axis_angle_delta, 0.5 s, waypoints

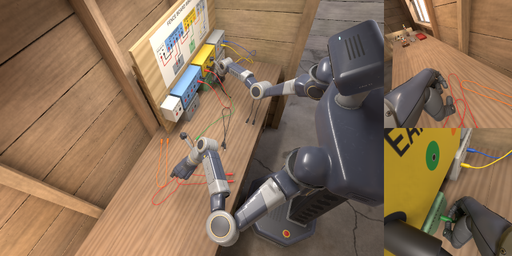R 700 -440 43, 47 45 -76, 6 -87 -48, 0, tips 17 37 105, 18 58 109, 6 45 63, -10 43 57, -22 42 51. L 553 279 180, 42 -13 -90, -29 -96 0, 11, tips 17 -29 107, 17 -65 108, 6 -43 74, -10 -41 66, -22 -39 59. Base. Camera 198 532 1047, 37 -46 -81, -88 -44 -16

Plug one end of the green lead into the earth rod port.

right position: 1.2 0.4 0.5; rotation: 0.15 -0.86 0.48 0.6; gripper: 0.1; thumb: 0.6 2.6 -2.0; index: 0.8 -2.9 -2.5; middle: 0.0 -0.1 0.0; ring: 0.0 0.0 0.0; little: 0.0 0.0 0.0
left position: 0.1 0.1 -0.1; rotation: -0.78 0.62 -0.06 0.1; gripper: 1.0; thumb: 0.0 0.0 0.0; index: 0.0 -0.1 0.0; middle: 0.0 0.0 -0.1; ring: 0.0 0.0 0.0; little: 0.0 0.0 -0.1
